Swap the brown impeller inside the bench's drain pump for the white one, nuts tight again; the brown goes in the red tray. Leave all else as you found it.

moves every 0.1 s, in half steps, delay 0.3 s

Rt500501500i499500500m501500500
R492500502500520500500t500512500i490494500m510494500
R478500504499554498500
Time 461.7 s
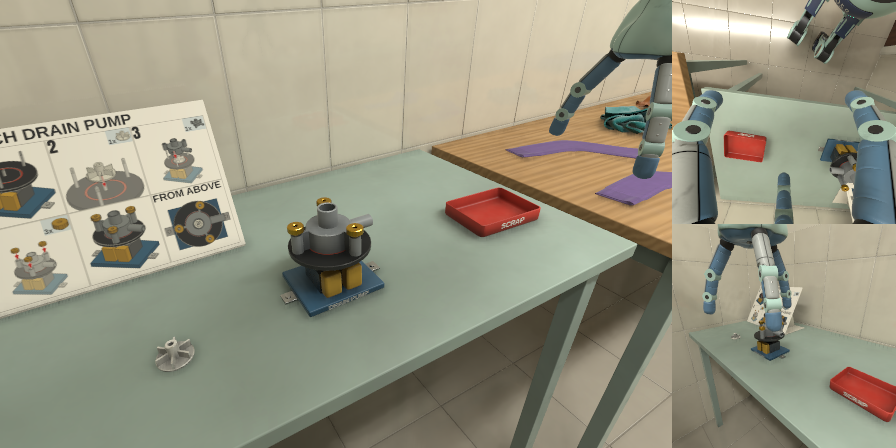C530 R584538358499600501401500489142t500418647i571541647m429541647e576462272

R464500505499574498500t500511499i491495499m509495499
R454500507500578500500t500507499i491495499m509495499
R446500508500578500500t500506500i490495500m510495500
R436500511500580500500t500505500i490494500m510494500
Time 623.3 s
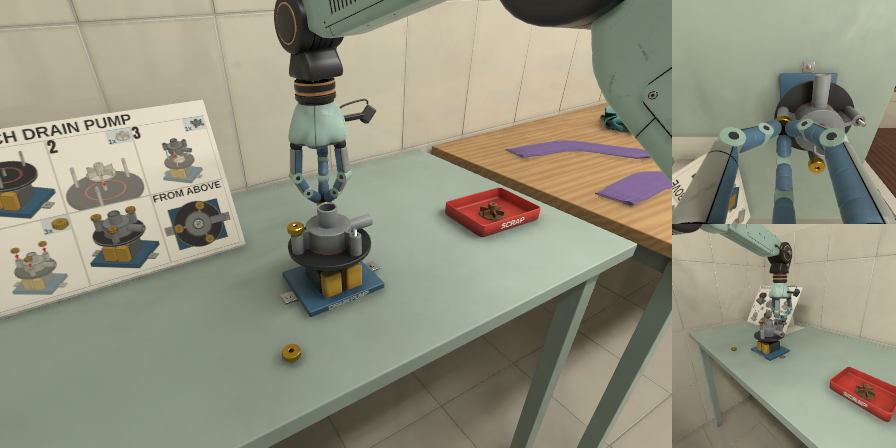C530 R491568392499600501475500403008t500488647i510505646m489506646e543494323

R502514499499620498500
R502514499499620498500i502503502
R502514499499618498500m501498500
R502514499499618498500i502504502
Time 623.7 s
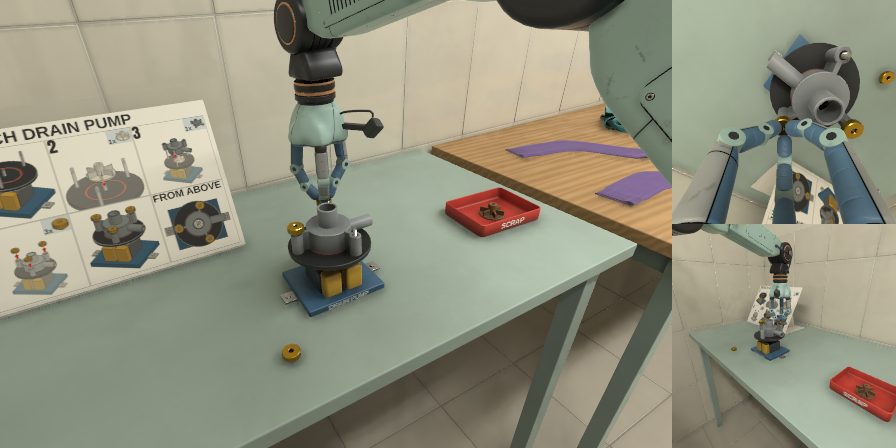C530 R491568392499600500409500459008t500488647i510505646m489507646e543494323

R502514499499620498500m501496500
R502514499499620498500i502504502
R500514500500620500500
R499514498500620500500m500495500
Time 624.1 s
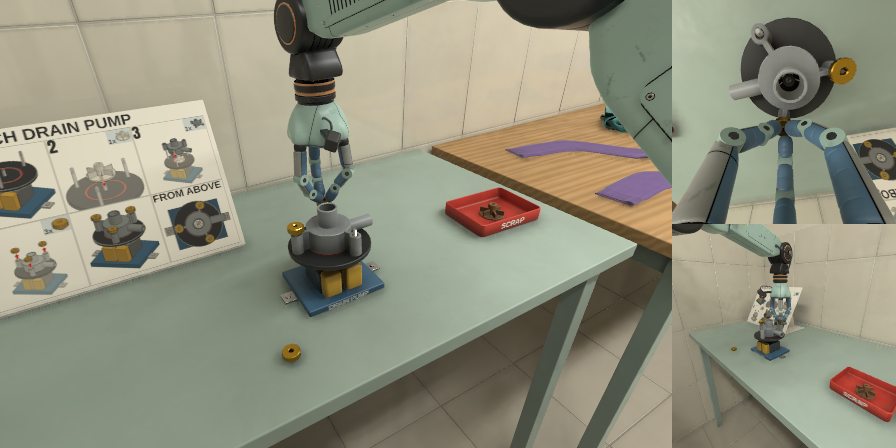C530 R491568392500600501411499545008t500488647i510505646m489508647e543494323

R501514498498620499500i502505503
R499514498498620499500m500495500
R499514498500622500500m500494499
R499514498500620500500i503505503m502495498
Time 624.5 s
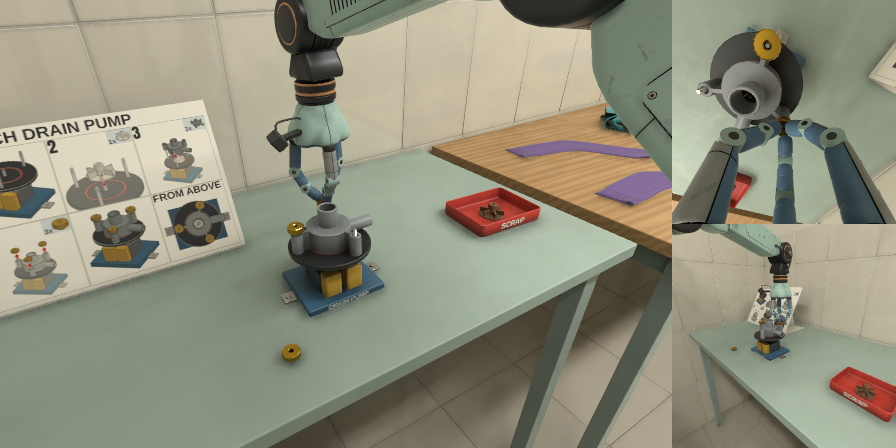C530 R491568392500600501480499598008t500488647i510505646m490508647e543494323

R499514498498618499500m503495498
R499514498498620499500i504505503
R499514498500622500500
R499514498500620500500m504495497
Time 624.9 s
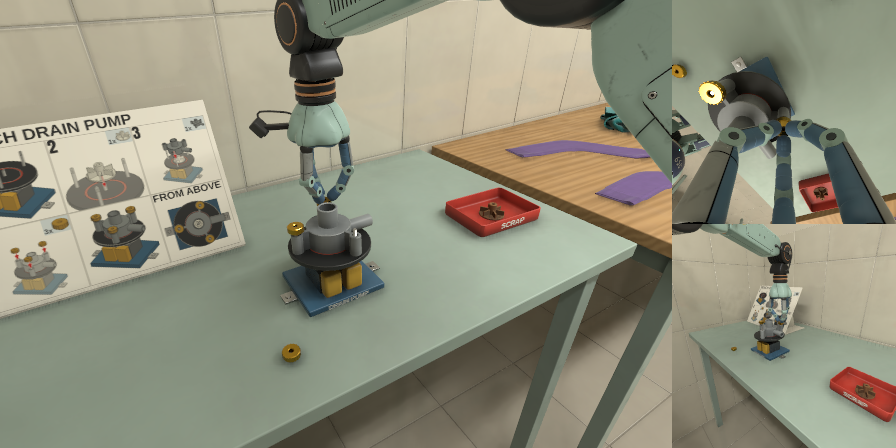C530 R491568392499600501564500577009t500488647i509505646m488507648e543494323

R499514498498620499500i504506503
R499514498498620499500m504495497
R498512499500612500500
R498504501500570500500i504507504m505496497
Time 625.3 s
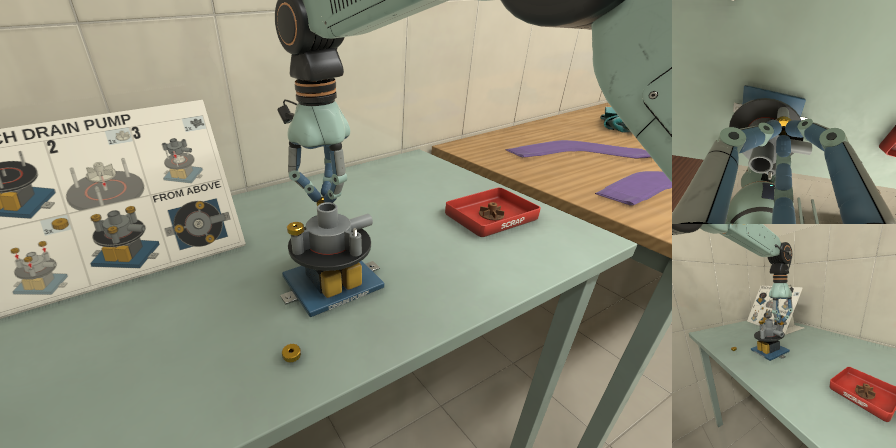C530 R491568392499600501600501508009t500488647i510505646m488506648e543494323

R498496501498518501500
R500494500498456501500
R502498499500406500500i502503502m499502501
R500498500500386500500i498497498m498504502
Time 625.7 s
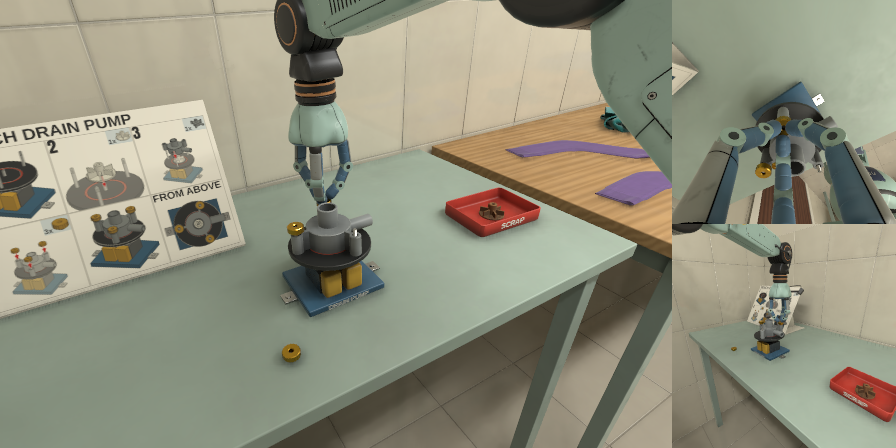C530 R491568392500600500579500439008t500488647i511506647m490503646e543494323

R498500501498384501500i497495497m497504502
R500500500498382501500
R500500500500380500500
R500500500500382500500
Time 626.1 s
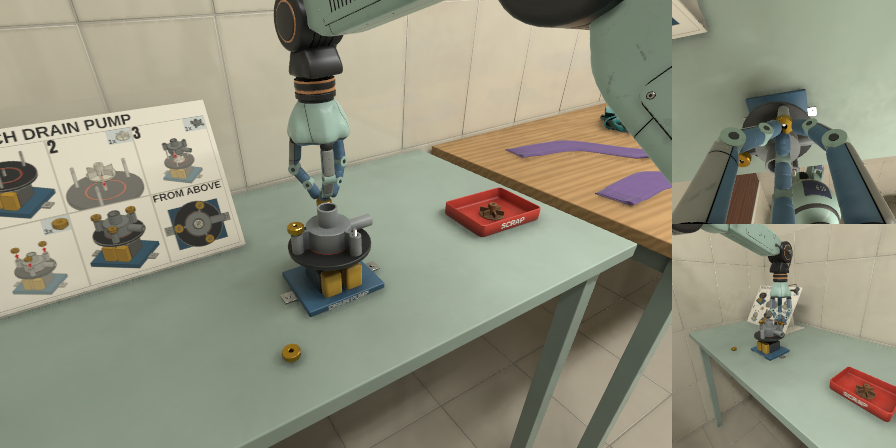C530 R491567392500600500600500502009t500488647i513510649m491505646e542494323

R500500500498380501500
R501500502498382501500
R501500502498384501500
R500500500500382500500
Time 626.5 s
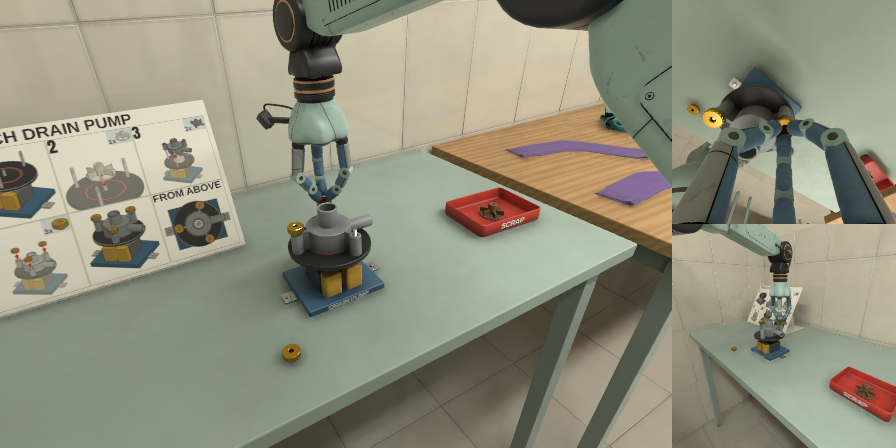C530 R491567392500600500560500580009t500488647i511506647m490506647e542494323

R499500498500382500500
R500500500498382501500
R500500500498382501500
R500502500500382500500
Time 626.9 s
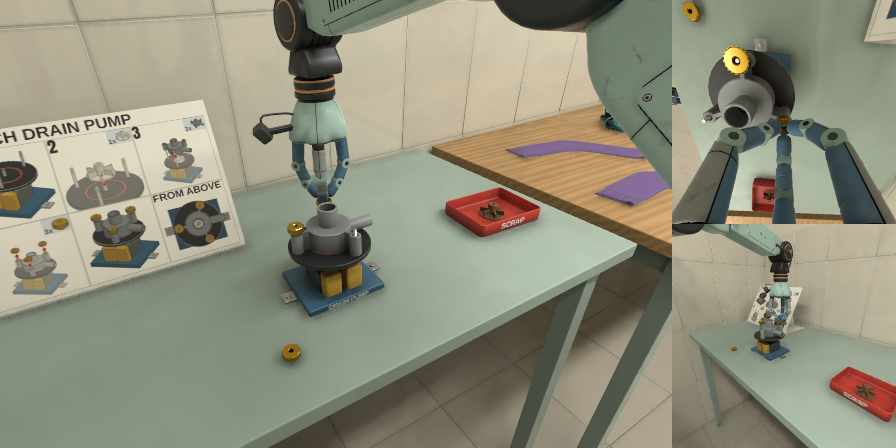C530 R491567392500600500475500597009t500488647i511506647m490506647e543494323

R500500500500382500500
R500500500498382501500
R500500500498384501500
R500500500500382500500
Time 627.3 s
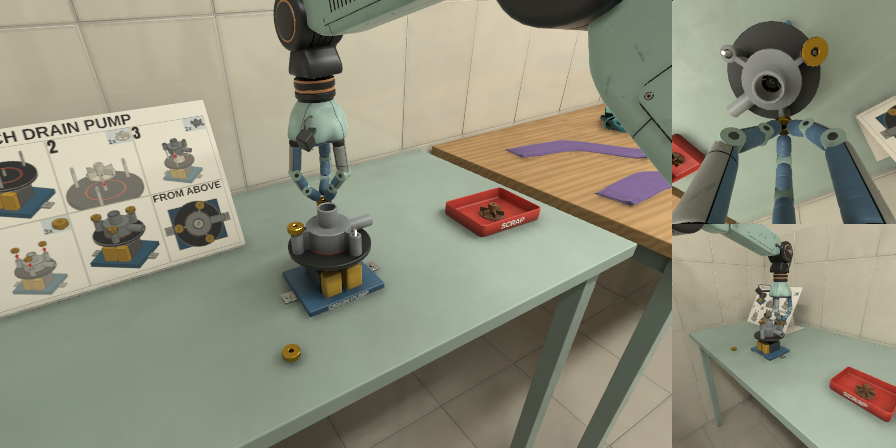C530 R491567392500600500409500540009t500488647i511506647m490506647e543494323

R500500500500382500500
R500500500500380500500
R500500500500382500500
R500500500500382500500
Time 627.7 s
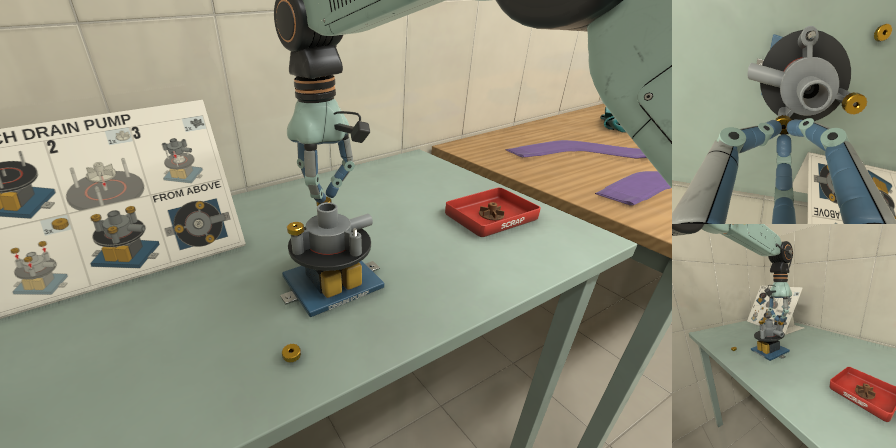C530 R491567392500600500406500465009t500488647i511506647m490506647e543494323

R500500500498382501500
R500500500498382501500
R500500500500390500500
R500500500500432500500
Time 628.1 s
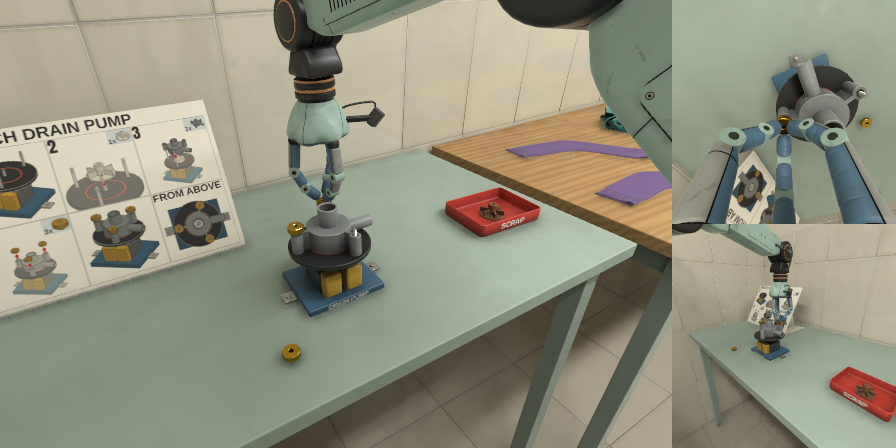C530 R491567392500600500480500402009t500488647i511506647m490506647e543494323

R500500500500476500500
hold
hold
R500510500
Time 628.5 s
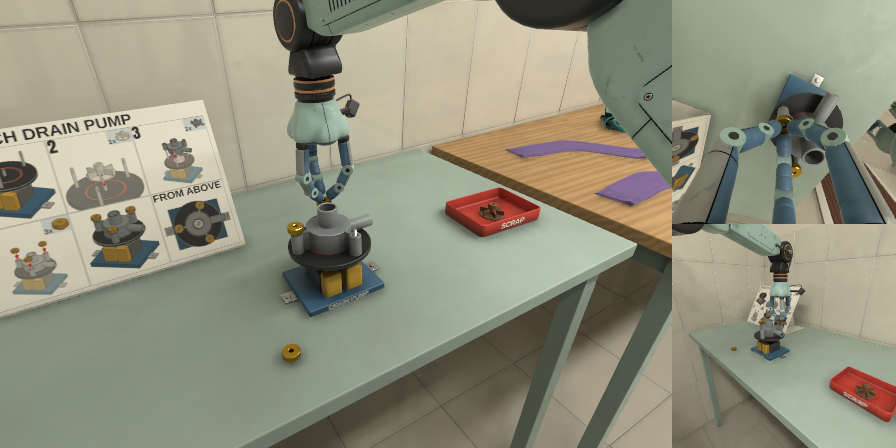C530 R491567392500600500543500410009t500488647i511506647m490506647e542494323

R499518498500508500500
R500514500500550500500
R500512500500596500500
R500512500500616500500
